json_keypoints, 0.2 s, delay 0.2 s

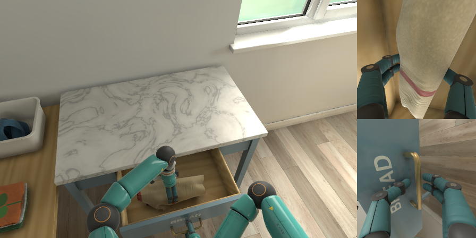R 433 21 738, 77 3 -64, -64 -3 -77, 24, tips 0 -21 145, 12 20 147, -12 20 147. L 586 68 772, -15 -1 -99, 99 6 -15, 64, tips 0 43 146, 12 -37 146, -12 -39 147. Base. Camera 135 124 1748, 65 -14 -75, -21 -98 0
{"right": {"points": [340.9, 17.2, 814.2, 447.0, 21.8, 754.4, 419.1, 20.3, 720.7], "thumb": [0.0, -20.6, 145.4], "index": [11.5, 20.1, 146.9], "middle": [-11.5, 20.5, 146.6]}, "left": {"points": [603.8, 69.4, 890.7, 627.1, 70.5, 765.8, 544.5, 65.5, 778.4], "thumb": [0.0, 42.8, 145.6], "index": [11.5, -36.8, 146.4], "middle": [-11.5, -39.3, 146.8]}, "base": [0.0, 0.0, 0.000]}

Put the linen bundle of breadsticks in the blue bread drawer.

{"right": {"points": [341.0, 17.2, 814.2, 447.5, 21.7, 754.6, 418.9, 20.2, 720.3], "thumb": [0.0, -21.2, 145.7], "index": [11.5, 20.2, 146.8], "middle": [-11.5, 20.1, 146.6]}, "left": {"points": [595.3, 69.7, 861.6, 603.0, 69.5, 737.0, 535.7, 65.4, 752.0], "thumb": [0.0, 31.2, 144.6], "index": [11.5, -27.9, 145.4], "middle": [-11.5, -28.6, 145.6]}, "base": [-0.1, 0.1, 0.000]}
